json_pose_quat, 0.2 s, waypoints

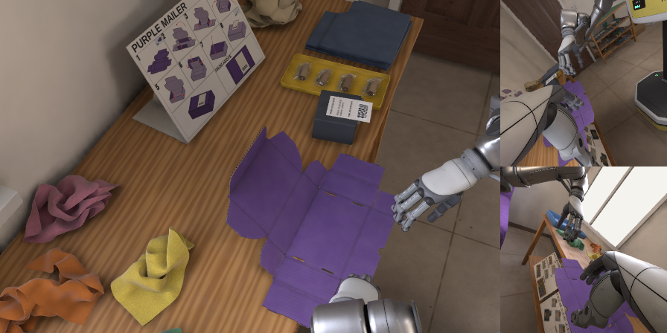R 507 -16 916, 18 19 -97, 69 68 26, 59, tips 12 13 134, 25 89 135, 6 89 135, -11 89 131. L 556 257 924, 0 -2 -100, 0 100 -2, 104, tips 9 10 133, 24 -112 135, 6 -113 135, -12 -113 132. Base. Camera 559 685 1832, 28 -58 -77, -90 -43 -1
{"right": {"position": [0.507, -0.016, 0.916], "rotation": [0.049, 0.383, 0.914, 0.122], "gripper": 0.059, "thumb": [0.012, 0.013, 0.134], "index": [0.025, 0.089, 0.135], "middle": [0.006, 0.089, 0.135], "ring": [-0.011, 0.089, 0.131]}, "left": {"position": [0.556, 0.257, 0.924], "rotation": [0.002, 0.000, -1.000, 0.012], "gripper": 0.104, "thumb": [0.009, 0.010, 0.133], "index": [0.024, -0.112, 0.135], "middle": [0.006, -0.113, 0.135], "ring": [-0.012, -0.113, 0.132]}, "base": [0.000, 0.000, 0.000]}

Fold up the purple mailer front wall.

{"right": {"position": [0.514, -0.022, 0.908], "rotation": [0.070, 0.410, 0.897, 0.148], "gripper": 0.060, "thumb": [0.013, 0.013, 0.134], "index": [0.025, 0.088, 0.136], "ring": [-0.012, 0.089, 0.131]}, "left": {"position": [0.573, 0.229, 0.918], "middle": [0.006, -0.112, 0.135]}}
